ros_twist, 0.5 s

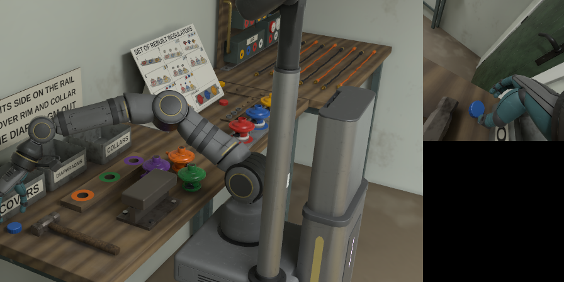R 546 327 50, 0 0 -100, 37 93 0, 47, tips 12 9 104, 20 69 106, 6 69 105. Base. Camera -408 1259 850, 38 -82 -42, -90 -43 4

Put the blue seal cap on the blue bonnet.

twist: {linear: {x: -0.006, y: -0.004, z: -0.057}, angular: {x: 0.00, y: 0.00, z: 0.00}}
gripper: {position: 0.047}
thumb: {thumb_x: 0.000, thumb_y: 0.000, thumb_z: 0.000}
index: {index_x: 0.000, index_y: 0.000, index_z: 0.000}
middle: {middle_x: 0.000, middle_y: 0.000, middle_z: 0.000}
cmd_vel: {linear: {x: 0.000, y: 0.000}, angular: {z: 0.000}}
